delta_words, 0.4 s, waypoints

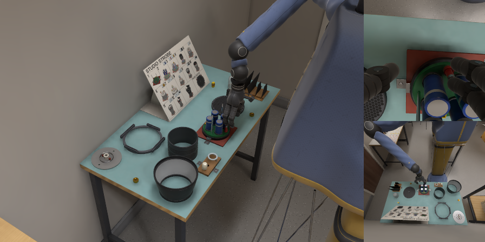R 253 1223 1460, -1 100 -2, -52 -2 -85, 68, tips 0 -46 176, 15 45 178, -15 44 177. Base. Camera 2070, 0 65 76, 100 0 0

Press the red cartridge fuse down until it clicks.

R right 4 up 18 tipaway 1 tipright 1 close 34t500520500i500480500m500481502
